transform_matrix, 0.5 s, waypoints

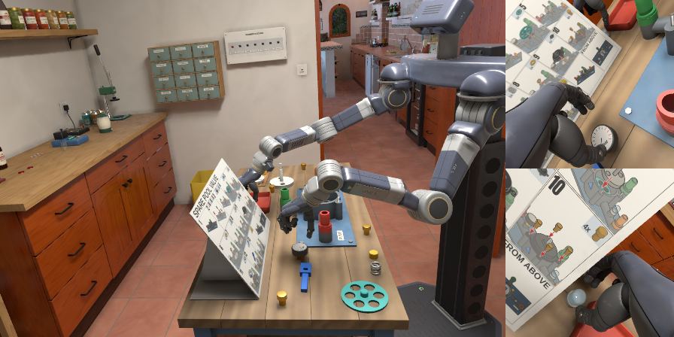R 714 -181 54, 0 0 -100, 100 -9 0, 36, tips 15 21 124, 24 72 125, 6 72 126, -10 40 66, -21 39 60. L 615 124 79, 1 -1 -100, -66 75 -1, 57, tips 15 -11 124, 23 -82 125, 6 -82 125, -10 -40 66, -21 -39 60. Base. Camera 923 1073 659, -18 -92 -34, -97 23 -10
right matrix: 0.085 0.996 0.003 0.714 0.996 -0.085 -0.001 -0.181 -0.001 0.003 -1.000 0.054; gripper: 0.036; thumb: 0.015 0.021 0.124; index: 0.024 0.072 0.125; middle: 0.006 0.072 0.126; ring: -0.010 0.040 0.066; little: -0.021 0.039 0.060
left matrix: -0.754 -0.657 0.007 0.615 -0.657 0.754 -0.011 0.124 0.002 -0.013 -1.000 0.079; gripper: 0.057; thumb: 0.015 -0.011 0.124; index: 0.023 -0.082 0.125; middle: 0.006 -0.082 0.125; ring: -0.010 -0.040 0.066; little: -0.021 -0.039 0.060
base: 0.000 0.000 0.000

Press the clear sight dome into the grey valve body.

right matrix: 0.086 0.996 0.008 0.715 0.996 -0.086 0.001 -0.180 0.002 0.008 -1.000 0.050; index: 0.024 0.073 0.125; middle: 0.006 0.072 0.125; little: -0.021 0.039 0.059
left matrix: -0.754 -0.656 0.006 0.618 -0.657 0.754 -0.007 0.139 0.000 -0.009 -1.000 0.053; gripper: 0.056; thumb: 0.015 -0.010 0.124; index: 0.024 -0.083 0.125; middle: 0.006 -0.083 0.125; little: -0.021 -0.039 0.059
